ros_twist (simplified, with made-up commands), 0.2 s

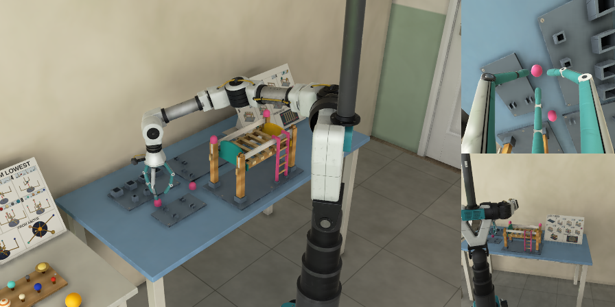R 674 -161 45, -1 0 -100, 14 -99 0, 46, tips 0 -30 200, 26 15 199, -25 15 200. Base. Camera -35 1463 1296, 21 -83 -52, -97 -25 0

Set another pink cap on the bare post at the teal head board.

twist: {linear: {x: 0.003, y: 0.010, z: -0.006}, angular: {x: 0.00, y: -0.02, z: -0.01}}
gripper: {position: 0.046}
thumb: {thumb_x: 0.000, thumb_y: 0.000, thumb_z: 0.000}
index: {index_x: 0.000, index_y: 0.000, index_z: 0.000}
middle: {middle_x: 0.000, middle_y: 0.000, middle_z: 0.000}
cmd_vel: {linear: {x: 0.000, y: 0.000}, angular: {z: 0.00}}
